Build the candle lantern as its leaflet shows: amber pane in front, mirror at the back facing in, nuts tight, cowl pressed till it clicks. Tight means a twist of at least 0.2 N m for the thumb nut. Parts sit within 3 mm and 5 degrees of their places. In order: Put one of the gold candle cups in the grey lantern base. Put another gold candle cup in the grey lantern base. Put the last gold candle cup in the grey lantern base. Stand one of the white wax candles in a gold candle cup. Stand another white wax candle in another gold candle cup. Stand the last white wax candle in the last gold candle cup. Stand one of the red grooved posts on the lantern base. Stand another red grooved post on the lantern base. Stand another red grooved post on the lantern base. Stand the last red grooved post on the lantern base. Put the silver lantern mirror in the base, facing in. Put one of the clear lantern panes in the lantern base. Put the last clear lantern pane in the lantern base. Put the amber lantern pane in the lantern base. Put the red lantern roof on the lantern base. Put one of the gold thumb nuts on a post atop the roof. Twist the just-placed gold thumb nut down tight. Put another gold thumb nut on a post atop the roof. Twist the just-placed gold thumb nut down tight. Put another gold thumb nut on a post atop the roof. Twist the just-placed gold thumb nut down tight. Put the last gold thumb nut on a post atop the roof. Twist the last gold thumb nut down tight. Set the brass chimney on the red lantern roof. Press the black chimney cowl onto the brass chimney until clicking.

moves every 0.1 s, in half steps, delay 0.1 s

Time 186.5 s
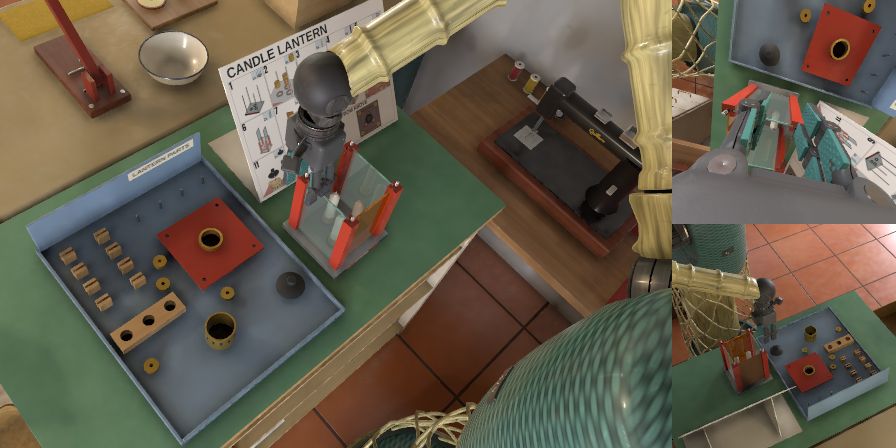C558 R514710393503600499431502572046e609598436

R414546497501500502506e415532485
R414546497e419536486
R416548498501502502505e419538484
R420556497e422542483
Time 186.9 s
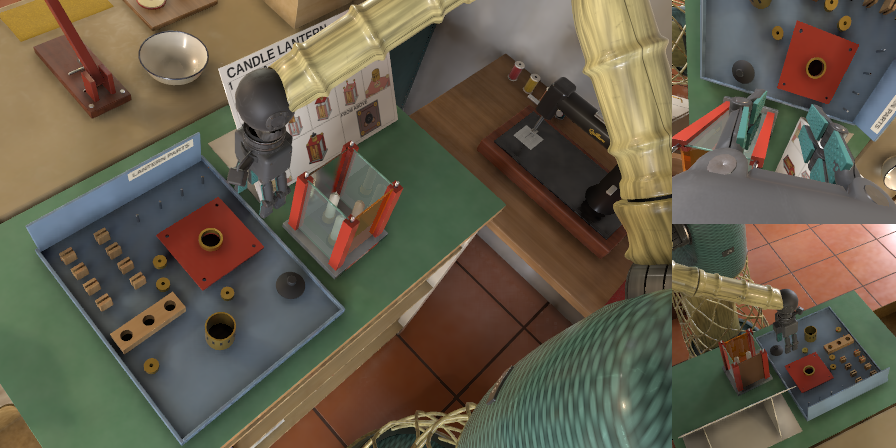C558 R498719392502600500431502572055e594604433

R429566497501500502503e430548485
R443576498
R457582500
R473580500e458548494
